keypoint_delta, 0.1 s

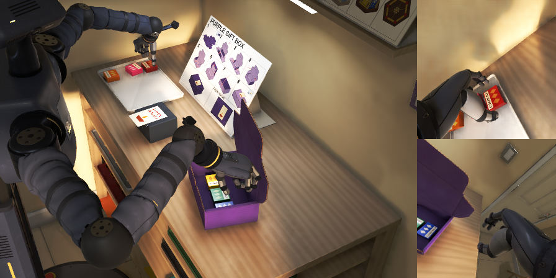R 74 924 976, 10 99 3, 97 -10 22, 39, tips 15 20 124, 24 73 125, 6 74 125, -10 40 66, -22 39 60. L -244 1121 1964, 0 100 0, 48 0 -88, 71, tips 15 -4 124, 24 -90 125, 6 -90 125, -10 -40 66, -22 -39 60. Base. Camera 1178, 0 62 79, 100 0 0

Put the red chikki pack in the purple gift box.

R500500500504500501496501499t500500500i500500500m500500500r500500500l500500500 L500520503497500504504500497t500495500i499503500m500503500r500500499l501500499
